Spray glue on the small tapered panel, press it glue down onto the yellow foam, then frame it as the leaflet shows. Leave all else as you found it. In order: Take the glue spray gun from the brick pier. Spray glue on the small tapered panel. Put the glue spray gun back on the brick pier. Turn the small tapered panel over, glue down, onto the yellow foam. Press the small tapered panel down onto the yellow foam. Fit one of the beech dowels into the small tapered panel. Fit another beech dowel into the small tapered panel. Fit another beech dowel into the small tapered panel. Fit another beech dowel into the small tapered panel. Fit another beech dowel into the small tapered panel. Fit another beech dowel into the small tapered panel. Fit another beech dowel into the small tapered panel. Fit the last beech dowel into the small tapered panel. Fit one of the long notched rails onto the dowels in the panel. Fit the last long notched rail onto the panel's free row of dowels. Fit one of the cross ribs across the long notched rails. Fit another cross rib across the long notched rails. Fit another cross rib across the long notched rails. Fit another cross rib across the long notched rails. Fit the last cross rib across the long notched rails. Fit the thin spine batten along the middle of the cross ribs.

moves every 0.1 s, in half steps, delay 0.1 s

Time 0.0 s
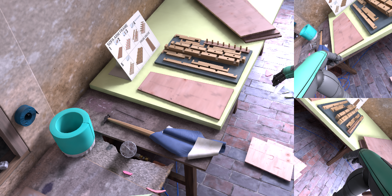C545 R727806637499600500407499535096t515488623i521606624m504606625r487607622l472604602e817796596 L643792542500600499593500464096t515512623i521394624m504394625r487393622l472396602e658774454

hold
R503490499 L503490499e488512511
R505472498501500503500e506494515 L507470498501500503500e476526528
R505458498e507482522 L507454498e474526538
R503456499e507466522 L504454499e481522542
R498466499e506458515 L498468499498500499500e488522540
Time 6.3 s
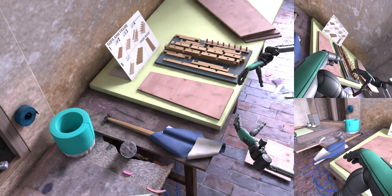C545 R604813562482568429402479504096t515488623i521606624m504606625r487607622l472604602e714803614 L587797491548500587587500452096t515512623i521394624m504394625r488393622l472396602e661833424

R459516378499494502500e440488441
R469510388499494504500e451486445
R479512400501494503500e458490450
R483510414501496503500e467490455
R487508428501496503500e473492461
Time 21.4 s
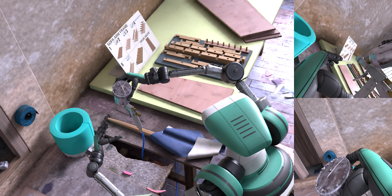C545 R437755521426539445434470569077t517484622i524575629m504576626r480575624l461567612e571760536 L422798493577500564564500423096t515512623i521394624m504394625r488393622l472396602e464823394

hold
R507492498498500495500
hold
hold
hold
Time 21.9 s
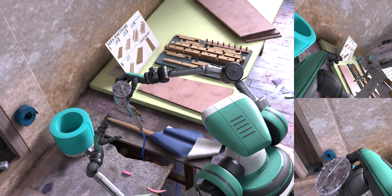C545 R437754521427540445433471569077t517484622i524575629m504576626r480575624l461567612e571761537 L422798493577500564564500423096t515512623i521394624m504394625r488393622l472396602e464823394

hold
R506492496
R508492494
R508492494
hold
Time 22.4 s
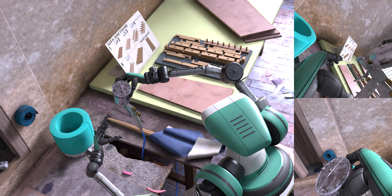C545 R437754521427540445433471569077t517484622i524575629m504576626r480575624l461567612e571760536 L422798493577500564564500423096t515512623i521394624m504394625r488393622l472396602e464823394

hold
R507494498
Lt501496501i501493497m500491499r500505500l500503502
Lt503485501i502491496m500481494r500513502l500515507
R505494498 Lt503484502m500481494r500513502
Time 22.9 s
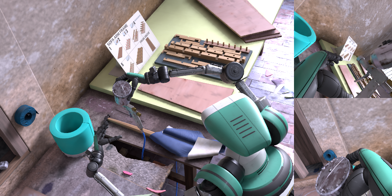C545 R437754521427540445433471569077t517484622i524575629m504576626r480575624l461567612e571760536 L422798493577500564564500423096t516510624i521392623m504389625r488396622l472397603e464823394

Lt502487500i502492496m500482492r500512501
Li501492496m500486493r500508499l501504501
Lm500488494r500506499
Li501493496m500491496r500504499l500501500
Li501493496m500494497
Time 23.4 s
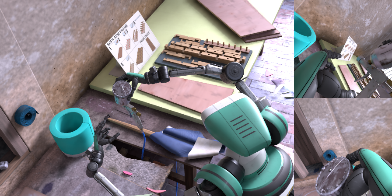C545 R437754521427540445433471569077t517484622i524575629m504576626r480575624l461567612e571760536 L422798493577500564564500423096t518494624i523384620m504363614r488412622l473411609e464823394

Li501493495m500494496
Li500493496m500494496
Li500493495
Li500493495
Li501493495
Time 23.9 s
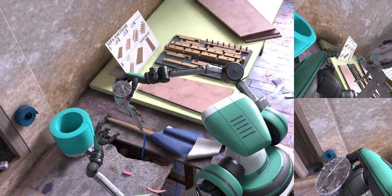C545 R437754521427540445433471569077t517484622i524575629m504576626r480575624l461567612e571760536 L422798493577500564564500423096t518494624i524376615m504353609r488414622l472412609e464823394

Li501493495
Li501493495
Li501494494
L505494498i500495495
hold
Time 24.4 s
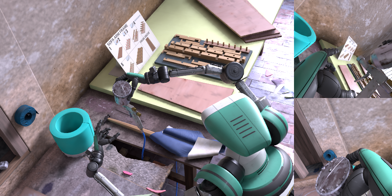C545 R437754521427540445433471569077t517484622i524575629m504576626r480575624l461567612e571760536 L422798493577500564564500423096t518494624i525368609m504353609r488414622l472412609e464823394

Li500495496
hold
hold
L531500513496500494500i500498498
L560504527492500487500i500499499
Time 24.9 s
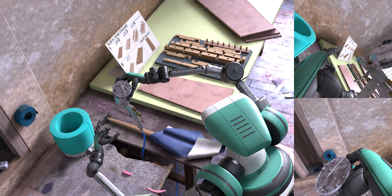C545 R437754521427540445433471569077t517484622i524575629m504576626r480575624l461567612e571760536 L422797493577500564564499423096t518494624i525365606m504353609r488414622l472412609e465823393

L575508534491500484500
L573508534493500485500
L570506535492500487500
L569504534491500489500
L558500533494500492500e501492492
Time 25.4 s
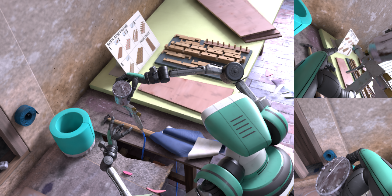C545 R437754521427540445433471569077t517484622i524575629m504576626r480575624l461567612e571760536 L440799502576495564563485424096t518494624i525365607m504353609r488414622l472412609e467824386

L548498531e498494499
L541494529
L538496530
L538494530
L537494528
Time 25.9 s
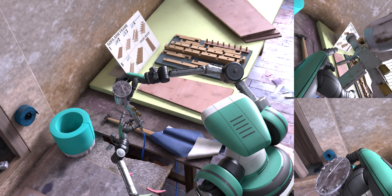C545 R437754521427540445433471569077t517484622i524575629m504576626r480575624l461567612e571760536 L452799511576494564563482424096t518494624i525365607m504353609r488414622l472412609e466824388

L526494517
hold
hold
hold
hold
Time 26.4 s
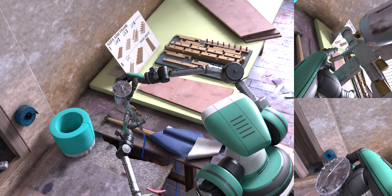C545 R437754520427540445433471569077t517484622i524575629m504576626r480575624l461567612e571760536 L456799514576494564563482424096t518494624i525365607m504353609r488414622l472412609e466824389

Lt500498500r500507500l499502500
Lt502483500r499514500l497513502
Lt503470500r498517498l498517502
Lt502471500r499516497l499517501
Lt502479499r500515497l501517499
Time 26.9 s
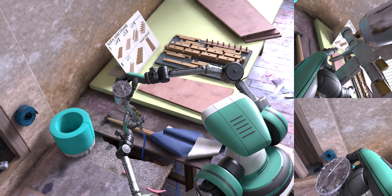C545 R437754521427540445433471569077t517484622i524575629m504576626r480575624l461567612e571760536 L456799514576494564563482424096t520475625i525365607m504353609r486429621l469426611e466824389

Lt502474494r501513498l503516498
Lt503469490r502512498l505515497
Lt503469488i501497497r502512497l505511496
Li501495494r502511496l506513495
Lt501475490i501494494r502513495l506514495
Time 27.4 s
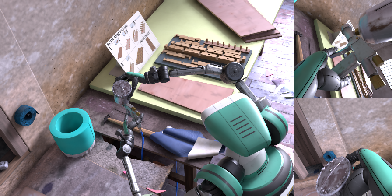C545 R437754521426539445434470568076t514485622i524575629m504577626r480576624l461568612e571760537 L456799514576494564563483424086t521459624i525363604m504353609r488447618l472441609e466824389

R507498492496500494500 L498498499t500479491i501494494r502513494l505513495
Lt498481493i501495494r502513493l505513494
Lt495484493i500501501r501513492
R506498496 L500494500
R521494524489506490500 L518486517487506494500t494496498i499508508r500495503
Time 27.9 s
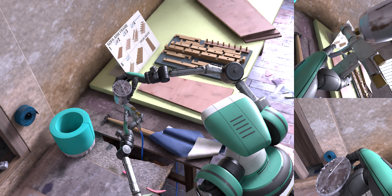C545 R437754521426539445433470568076t515485622i524576629m504577626r480576624l461568612e571761537 L456799514576494564563484424090t521461624i526358599m504353609r489458612l474446606e466824389

R541490565477514486500 L538474536476514490500t494492496i499506506r500490505
R557486592472520484500 L555464551470518490500t495488495r500486507l505509496
R562488597470520483500 L558462554470518490500t498481493r501488505l504508496
R560488595470518481500 L556462551470518488500t502479493r500499500l504509495e483454573
R559490592470518481500 L555462551470518488500t503478494r500507497l505510494e488452578
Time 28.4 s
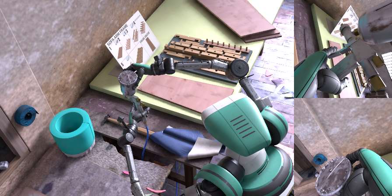C545 R448752541422534448442489580076t514485622i524576629m504577626r480576624l461567612e582762545 L467793524584498555551464422087t515461622i525365606m504353609r489444619l475449605e461816403

R562492591470518483500 L554462552470518490500e492452584
R564494590470518483500 L553462554468518489500e498452590
R565494588469518481500 L552460558468518489500r500505497e507448597
R566492584469518481500 L552456558468518489500i499501502r500508496e516442601
R568496580470516483500 L552456558468518489500i499502502r501509495e526440604
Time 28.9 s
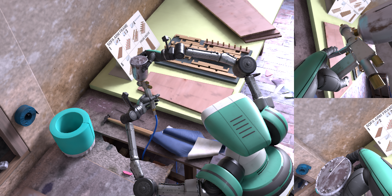C545 R462751566417531454456515589076t514485622i524576629m504577626r480576624l461567612e592764550 L481784537591501540534442426087t516460624i525364605m504353609r489453615l475450604e462805426

R568496580470516483500 L551456560469518487500i499503503r501509495e538440610
R566498580468516483500 L551456562469520487500t504477492i499503503l504508496e554434614
R566498573468516483500 L551456560468520489500t504476491i499499499r499504499
R548500546477510488500 L539470541477514494500
R523496512 L521486518
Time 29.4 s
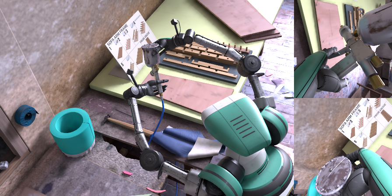C545 R479751589413529461474540588076t515486622i524576629m504578626r480576624l461566612e597765552 L493774551597500525516423438090t515462625i524362604m504353609r489457613l476452603e474791450

hold
hold
R501494485495496496500
L504498501494502500500
R502496488
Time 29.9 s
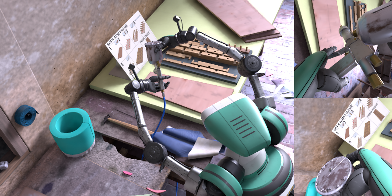C545 R480751590412529461475541587076t515486622i524576629m504578626r480576624l461566612e596765552 L494773552597500525515422439089t515461624i524361603m504353609r488457614l475452603e474790451

hold
hold
R505514480499486491500 L523520501498492495500
R508528477502476488500 L539538503501482490500
R503526478499478489500e495510502 L530532500499486491500
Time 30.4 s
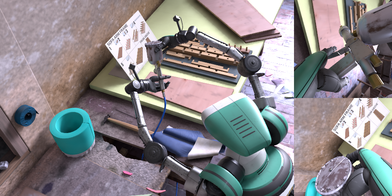C545 R480754590415532458472541587076t515486622i524576629m504578626r480576624l461566612e596767553 L497776553596498529517423439089t515461624i524361603m504353609r488457614l475452603e470796446

R501506484e497500497 L511510499
Re499496497
hold
hold
L499502502496502499500i500510509m500511508r500495502
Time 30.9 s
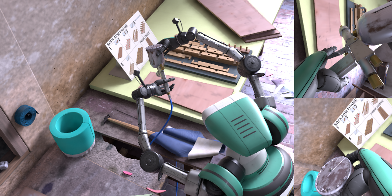C545 R481756589418534454468540586076t516486622i524576629m504578626r480576624l461566612e596767553 L499778553594495533518423439089t516461624i524361603m504353609r488458614l475453603e469797444

Li499513511m500517512r499492502
L502498501m500517511r499490503
Li499506505m499518509r501494501
Lt503477491i500501501m499519508r502500500l503508496
Lm498519507r502505499
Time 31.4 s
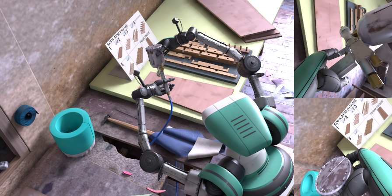C545 R481756589418534454468540586076t515486622i524576629m504578626r480576624l461566612e596767553 L499778553594495534518423439074t516460624i523369610m503374622r488448616l476452603e469797443

Lt503478492i500501501m498519506r501506499
Li499502502m499519504l504507496
Li499503502m501519503r500502499l504506497
L504500499t504478492i500509506m503519502
hold
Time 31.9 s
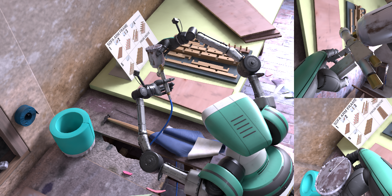C545 R481756589418535454468540586076t515486622i524576629m504578626r480575624l461566612e596767553 L499778553594495534519423438061t515460624i523372612m502395627r489453615l475452604e469797443

hold
Li499508505m501507499r500501500
Li498517507m500519499r500502499
Li499518508m500519499r499503499
Li500513506m500518498r500504499
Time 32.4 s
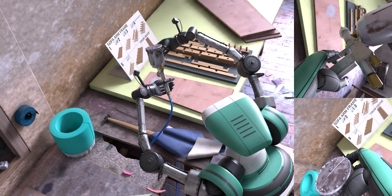C545 R481756589419535454468540586076t515486622i524576629m504578626r480575624l461566612e596767553 L499778553594495534518423439046t516460624i522386620m504411626r489454615l475452604e469797443

Lt504478491i501500500m500518496r500504499
Lt504477491m500517495
Li499500500m500514497r501503498
Li499501501m500508500
Lt503477491i499509503m500503501r501502497
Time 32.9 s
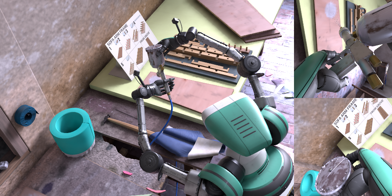C545 R481756589419534453468540586076t515486622i524576629m504578626r480575624l461566612e596767553 L499778553594495534518423438035t516460624i522389622m504430622r488455615l475452604e469797443

hold
Lr500498501
Li500499500m500503499r500496504
R497494484 L498500495494502498500m500504499r500495505
R469494462 L472498476494500498500
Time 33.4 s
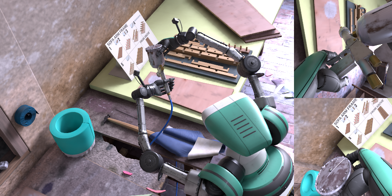C545 R481756589419534453468540586076t515486622i524576629m504578626r480575624l461566612e596767553 L499778553594495534518423438033t516460624i522395624m504430623r489453616l475452604e469797443

R441492437494494498500 L445496451i500503501r500500501
R442492423496496494500 L442494434494502494500i500504501r500504497
R464494420497502490500 L463494430495508490500
R497490429498506489500 L492494438495512490500e485512463
R519490439496508488500 L510494446495512490500e488508468
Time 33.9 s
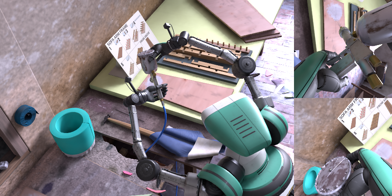C545 R470756575419537454470542586076t516486622i524576629m504578626r480575624l461565612e590763549 L488777539594492533514423438032t515459624i522396624m504430623r489453615l475452604e464801432

R528492444496508488500e525484494 L517494451496514488500e490510473
R527492446496508488500e520492498 L516494453496514488500r500501499
R525494447496508488500e516494497 L516494455494514487500r500502499
R524494449494508487500e511498498 L515496457494514487500r500502498
R525492452494508487500e504500499 L519494458493514489500i500503500
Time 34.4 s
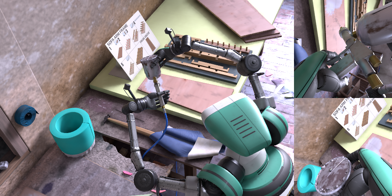C545 R475756564419544462482544588076t515486622i524576629m504578626r480575624l461565612e595760548 L492775526596483524502422438032t515460624i522396624m504430623r489454615l475452604e462804424

R526494454494508487500e506502500 L520494460493514489500i500507502r501502499
R528492457493508489500e504500499 L519492462491514489500i500509502
R529492459491508489500e503500499 L519492464491514489500
R528494461491508489500e499506502 L520492467491512489500r499499501
R529496464491508489500e499506504 L521494469491512489500i500502501e500516500
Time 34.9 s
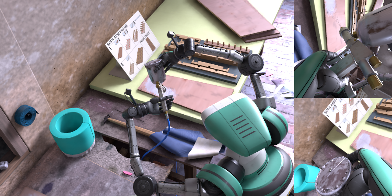C545 R482756555420551468495547588076t515486622i524576629m504578626r480576624l461565612e597761549 L496773516596475516490421440028t515460624i522402626m504431623r489455614l475452604e461807419

R529496465491506489500e499506504 L522494472491514490500r498498502e502522507
R531496466489506488500e497506503 L522494472491514490500r499500501e501520509
R532496469489508490500e496508505 L524492474489514490500i499504501r500501500e503520510
R533496471489508490500e498508506 L525492477489514490500m500502500r502503499e502520511
R535494472489508490500e501502503 L527492477489514490500e502516513
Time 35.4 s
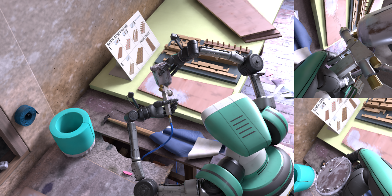C545 R489757549422556473506550587076t514486622i524576629m504578626r480576624l461565612e597762550 L500771508594468509478420444029t514460624i522401626m504431623r487452616l475452604e461813419

R534496474489508490500e506498500 L528492480489514490500e504518514
R536496474488508492500e511494498 L530490481490514492500e506520519
R538498477488508492500 L531492483488514492500e506516519
R539498480486508491500 L532492486488514492500e505518521
R541498480486508491500 L532490486488514492500e506518525
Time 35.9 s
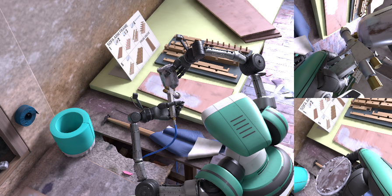C545 R498757545424560477517553583076t514486622i524576629m504578626r480576624l461565612e600761550 L506769503592461502467419451029t514460624i522402626m504431623r489454616l475453603e462818421

R542498483486508491500 L534492488487514494500e507514523
R544496483486508491500 L537490490487514494500r499501498e505506521
R546496482486508493500 L542488489487514494500e509508524
R547500487487508494500 L542492493487512494500r499502497e510516531
R552498497489506496500 L549494506489510496500e511510536
